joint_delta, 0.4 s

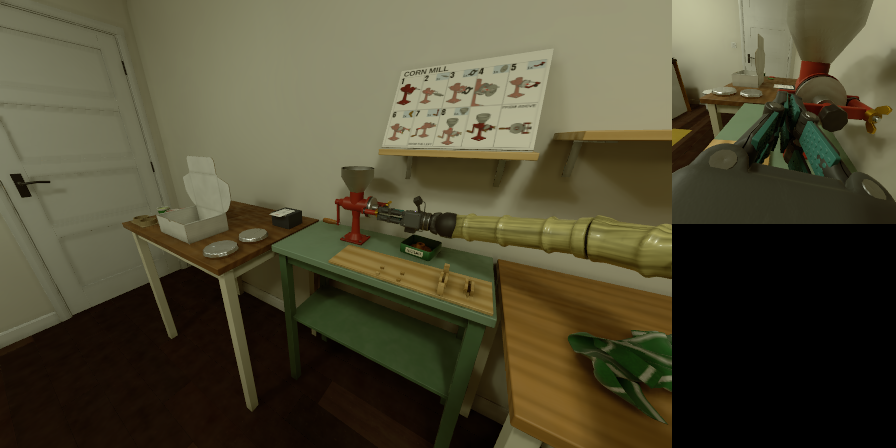R joints 118 40 53 82 47 -33 75, 969 -106 1015, 46 89 0, 87 -45 -20, 3. Torso joints 396. Camera 143 7 1285, 93 7 -36, 8 -100 0

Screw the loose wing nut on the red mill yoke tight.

R500502501503503500503520
